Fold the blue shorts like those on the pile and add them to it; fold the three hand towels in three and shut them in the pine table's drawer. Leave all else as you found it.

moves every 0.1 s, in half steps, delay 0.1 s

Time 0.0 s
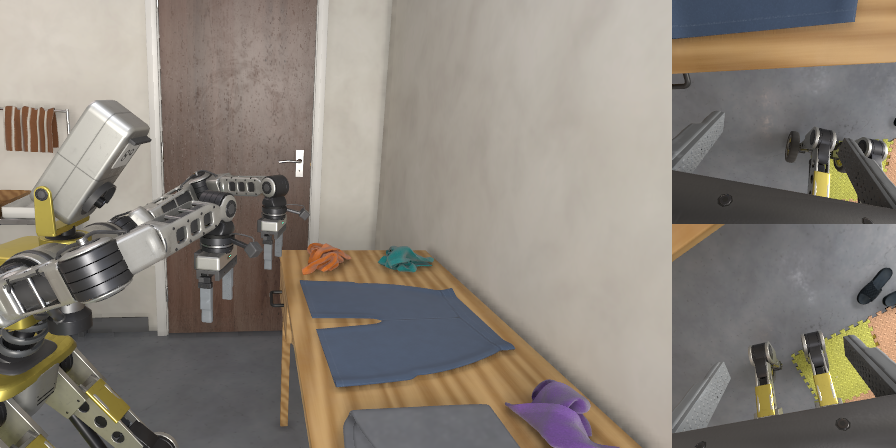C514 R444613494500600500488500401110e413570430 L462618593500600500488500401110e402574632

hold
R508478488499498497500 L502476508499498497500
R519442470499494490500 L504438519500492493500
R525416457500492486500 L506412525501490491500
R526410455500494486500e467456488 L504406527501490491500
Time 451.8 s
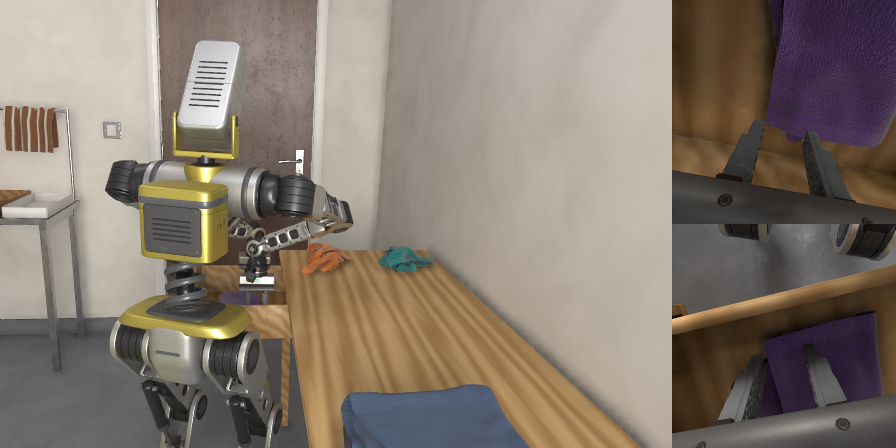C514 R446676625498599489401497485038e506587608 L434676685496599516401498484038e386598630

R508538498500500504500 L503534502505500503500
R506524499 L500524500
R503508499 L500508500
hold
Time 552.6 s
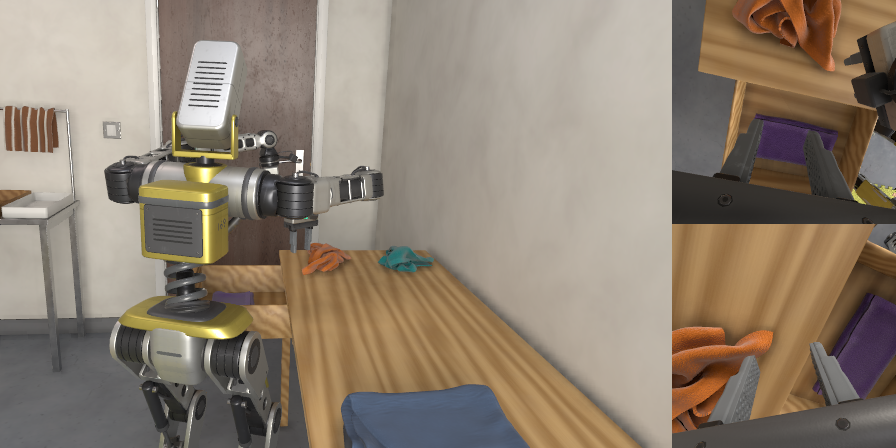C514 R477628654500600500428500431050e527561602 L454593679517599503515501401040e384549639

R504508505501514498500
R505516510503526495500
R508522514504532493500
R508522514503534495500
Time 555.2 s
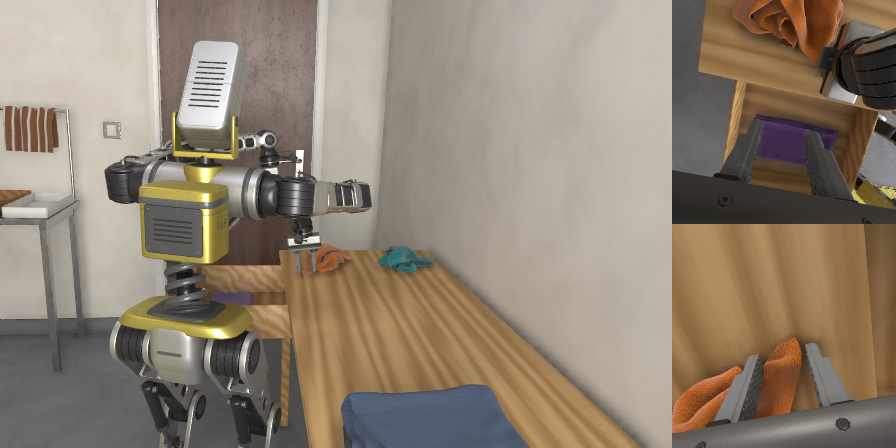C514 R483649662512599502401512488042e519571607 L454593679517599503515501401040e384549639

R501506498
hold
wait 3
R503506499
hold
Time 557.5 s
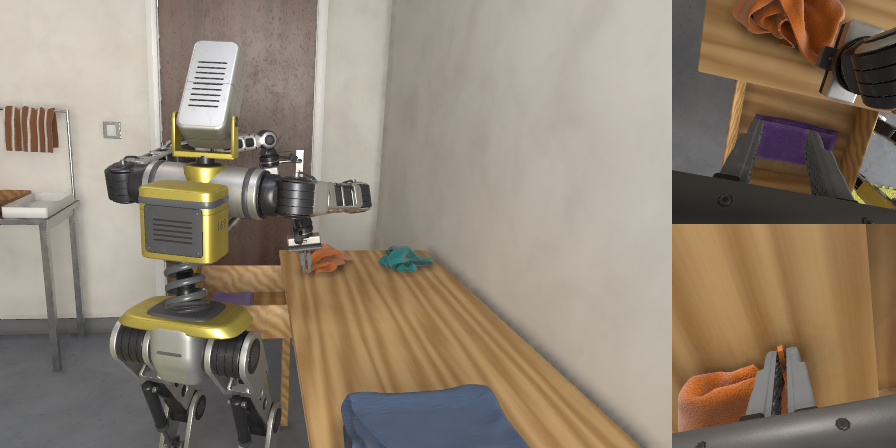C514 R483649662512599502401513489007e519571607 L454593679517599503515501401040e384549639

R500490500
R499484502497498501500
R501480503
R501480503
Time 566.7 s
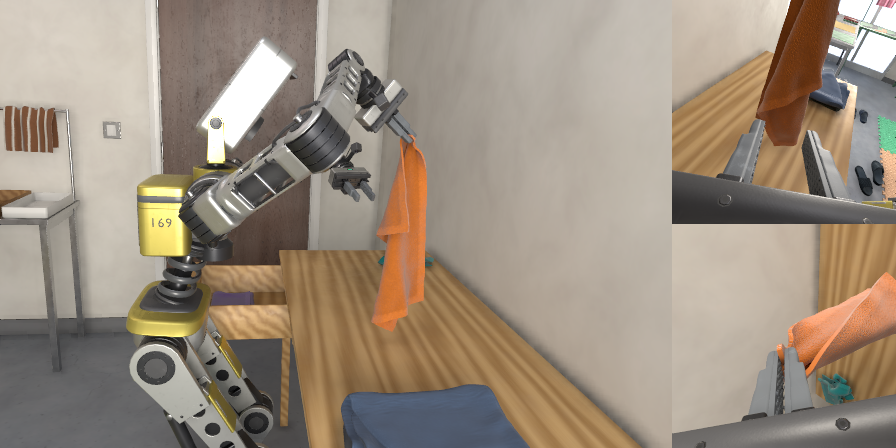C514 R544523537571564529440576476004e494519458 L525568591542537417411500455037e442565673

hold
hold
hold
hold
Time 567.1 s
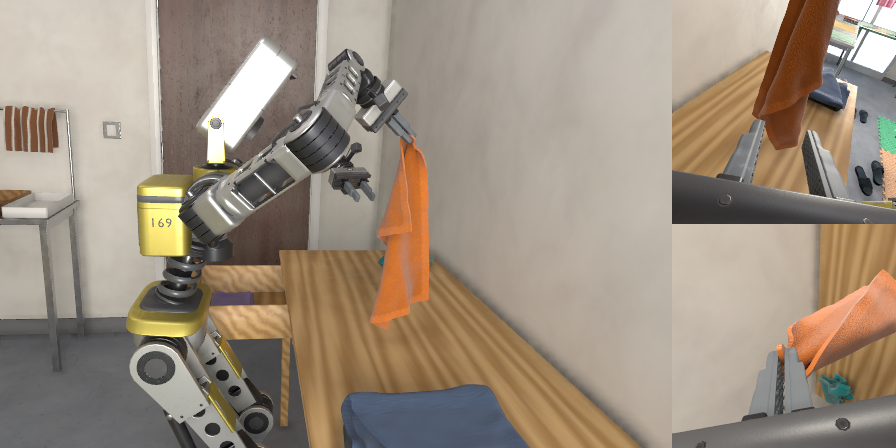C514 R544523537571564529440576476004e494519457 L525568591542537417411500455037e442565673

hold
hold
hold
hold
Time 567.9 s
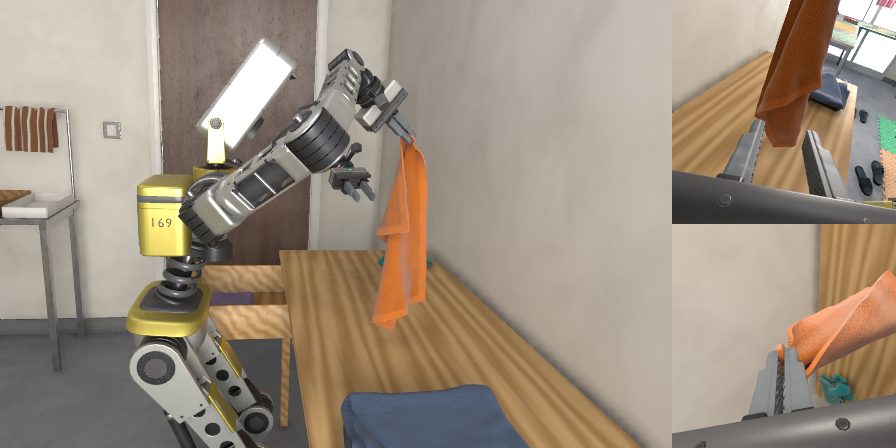C514 R544523537571564529440576476004e494519457 L525568591542537417411500455037e442565673

hold
hold
hold
hold
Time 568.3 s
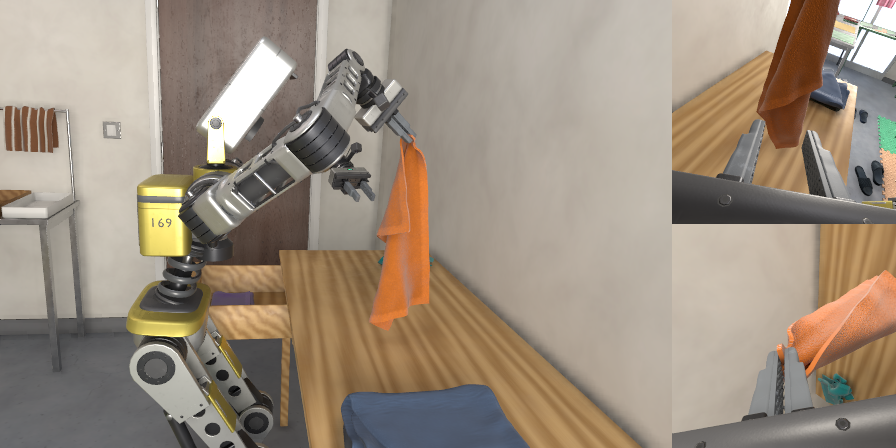C514 R544523537571564529440576476004e494519457 L525568591542537417411500455037e442566673

hold
hold
hold
hold
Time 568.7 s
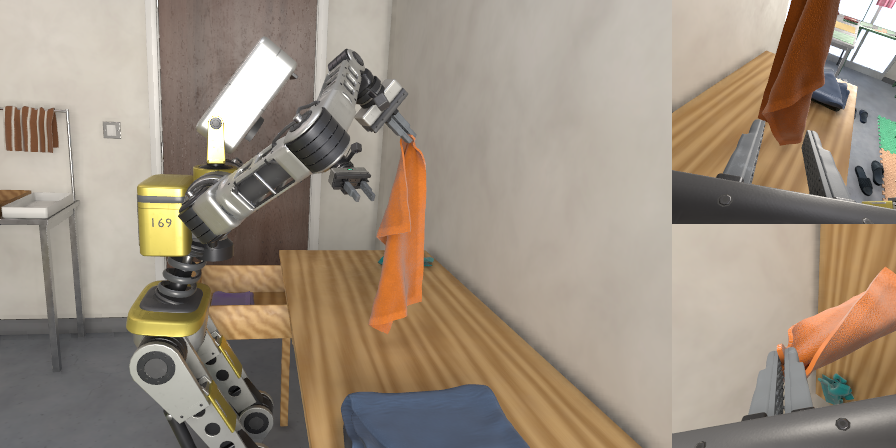C514 R544523537571564529440576476004e494519457 L525568591542537417411500455037e442566673

hold
hold
hold
hold
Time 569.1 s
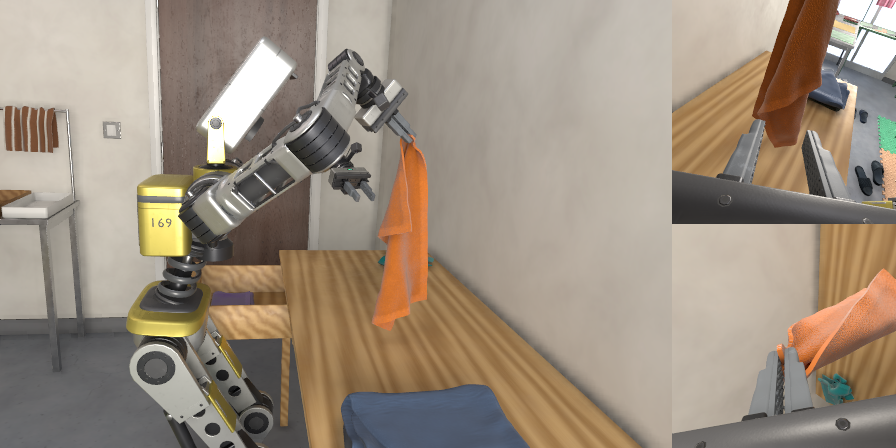C514 R544523537571564529440576476004e494519457 L525568591542537417411500455037e442565673

hold
hold
hold
hold
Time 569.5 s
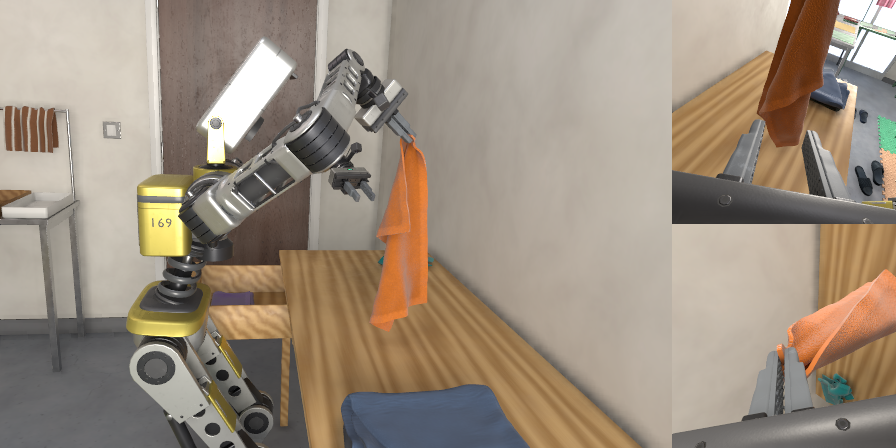C514 R544523537571564529440576476004e494519457 L525568591542537417411500455037e442565673

hold
hold
hold
hold
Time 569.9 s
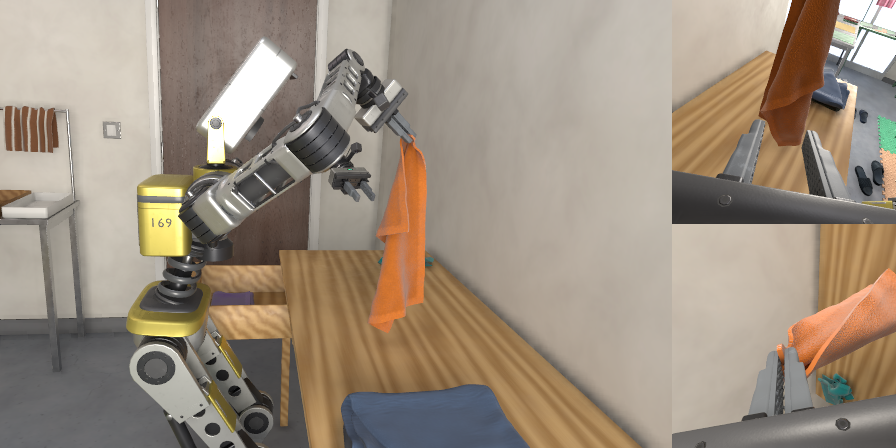C514 R544523537571564529440576476004e494519457 L525568591542537417411500455037e442565673

hold
hold
hold
hold
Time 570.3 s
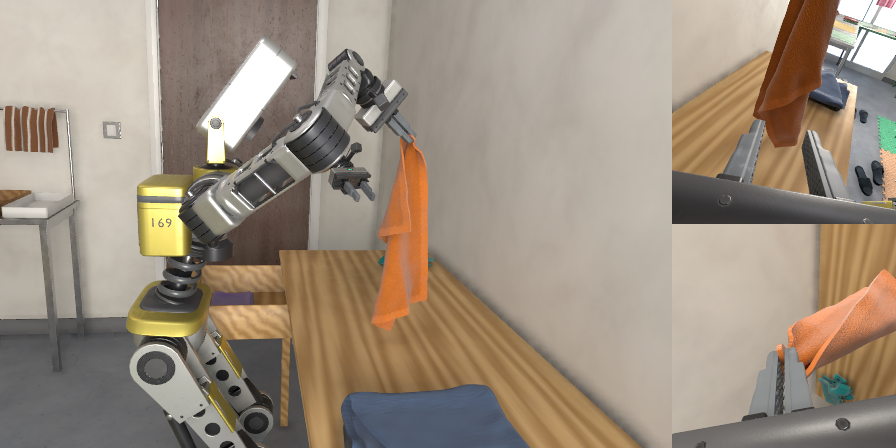C514 R544523537571564529440576476004e494519457 L525568591542537417411500455037e442565673

hold
hold
hold
hold
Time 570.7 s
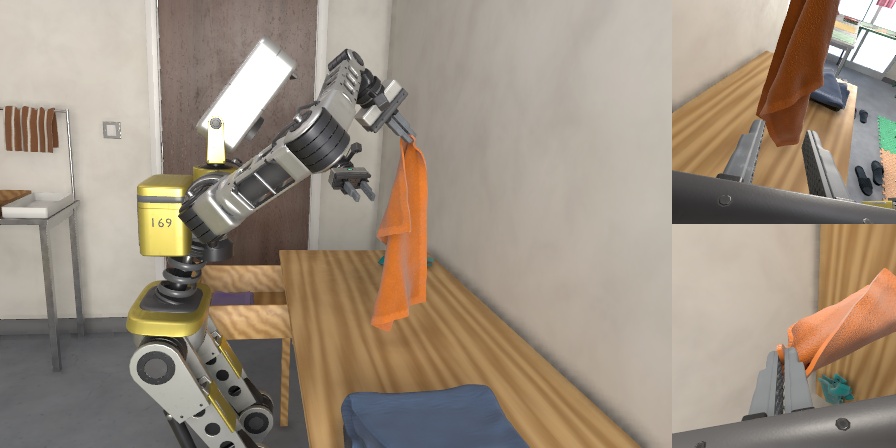C514 R544523537571564529440576476004e494519457 L525568591542537417411500455037e442565673

hold
hold
hold
hold
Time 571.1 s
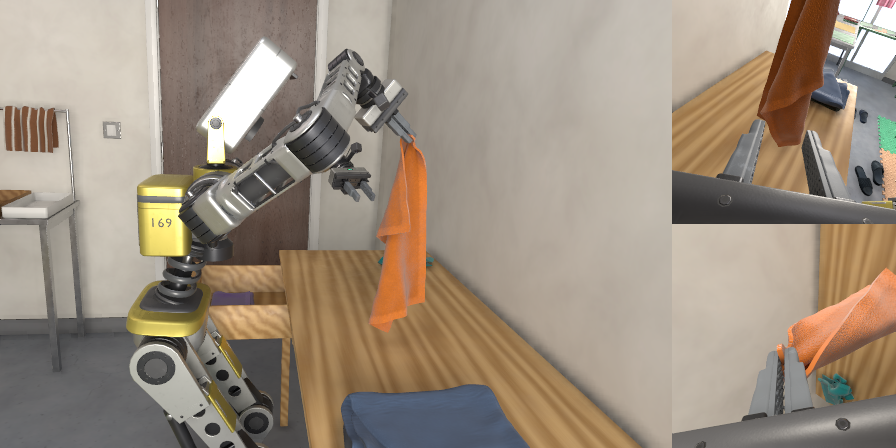C514 R544523537571564529440576476004e494519457 L525568591542537417411500455037e442565673

hold
hold
hold
hold
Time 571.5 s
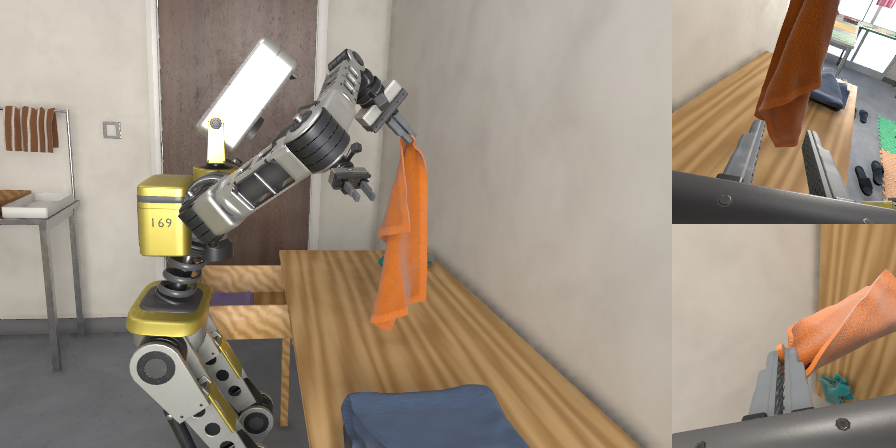C514 R544523537571564529440576476004e494519457 L525568591542537417411500455037e442565673

hold
hold
hold
hold
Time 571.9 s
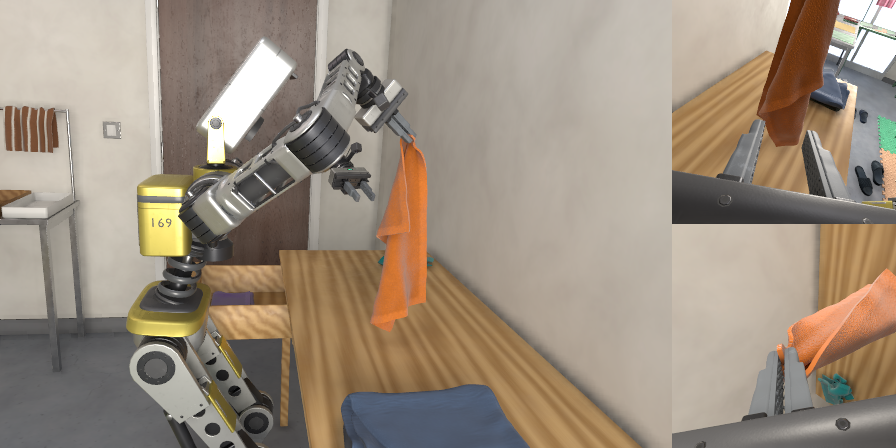C514 R544523537571564529440576476004e494519457 L525568591542537417411500455037e442565673

hold
hold
hold
hold
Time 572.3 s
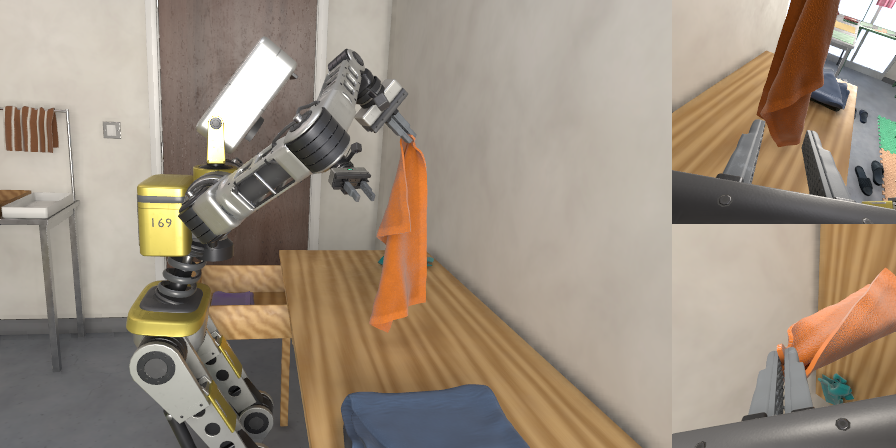C514 R544523537571564529440576476004e494519457 L525568591542537417411500455037e442565673

hold
hold
hold
hold
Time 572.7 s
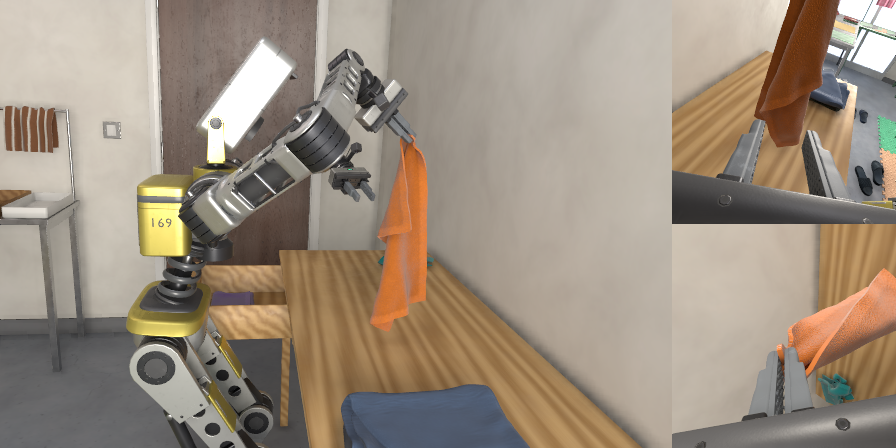C514 R544523537571564529440576476004e494519457 L525568591542537417411500455037e442565673

hold
hold
hold
hold
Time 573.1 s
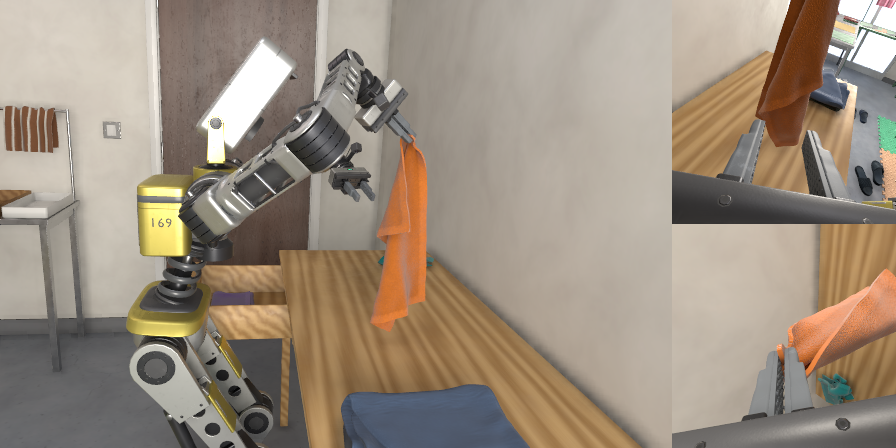C514 R544523537571564529440576476004e494519457 L525568591542537417411500455037e442565673

hold
hold
hold
hold
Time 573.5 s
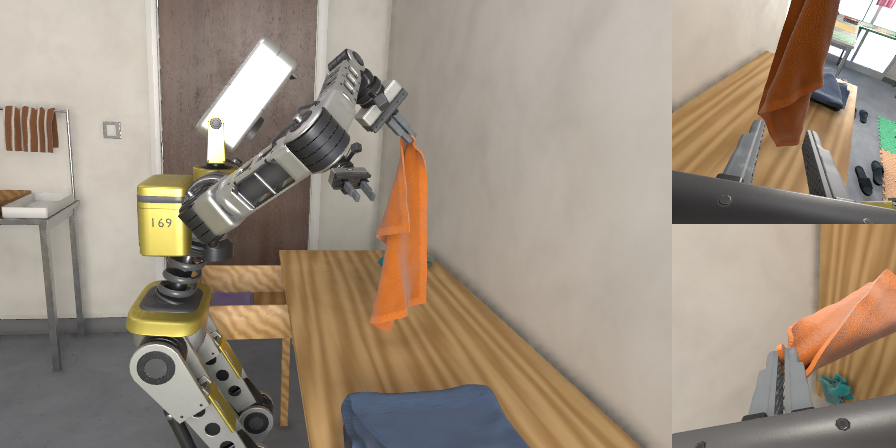C514 R544523537571564529440576476004e494519457 L525568591542537417411500455037e442565673

hold
hold
hold
hold
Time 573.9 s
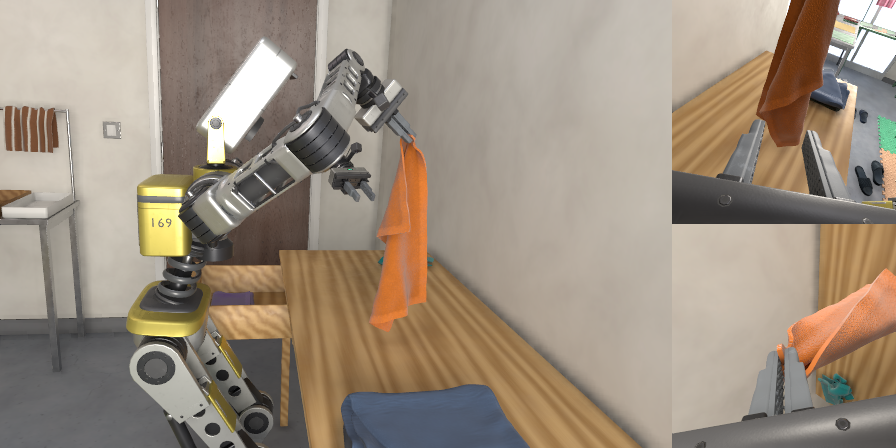C514 R544523537571564529440576476004e494519457 L525568591542537417411500455037e442565673

hold
hold
hold
hold
hold
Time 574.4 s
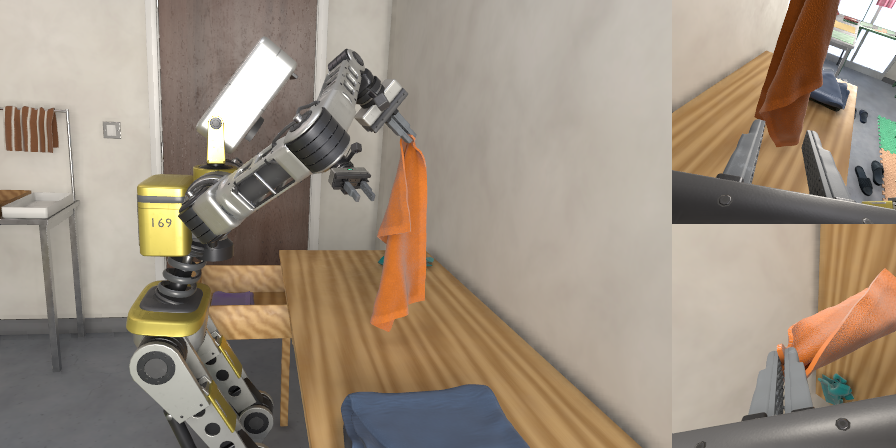C514 R544523537571564529440576476004e494519457 L525568591542537417411500455037e442565673

hold
hold
hold
hold
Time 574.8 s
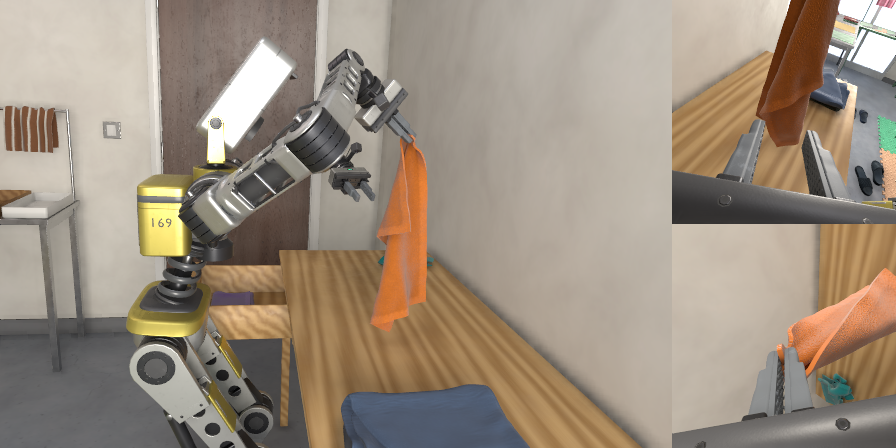C514 R544523537571564529440576476004e494519457 L525568591542537417411500455037e442565673

hold
hold
hold
hold
hold
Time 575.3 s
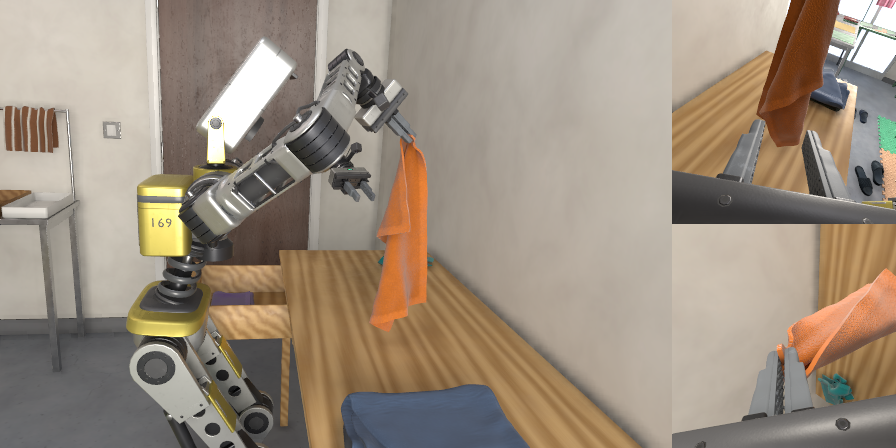C514 R544523537571564529440576476004e494519457 L525568591542537417411500455037e442565673

hold
hold
hold
hold
R502500501508512505500 L499500502
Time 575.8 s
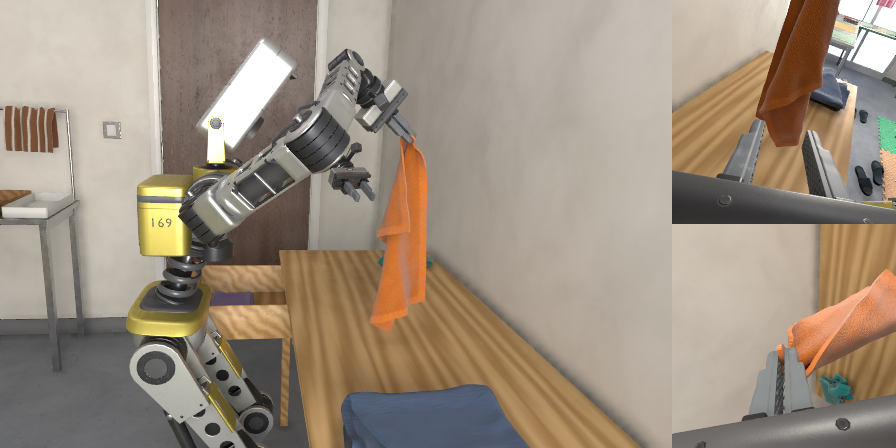C514 R544523537571564529440576476004e494519457 L525568591542537417411500455037e442565673

R505500503517522511500 L496500502500498500500
R505500503522526514500 L496502502
R505500503523526512500 L496502502500496500500
R506500502521524511500 L496502502
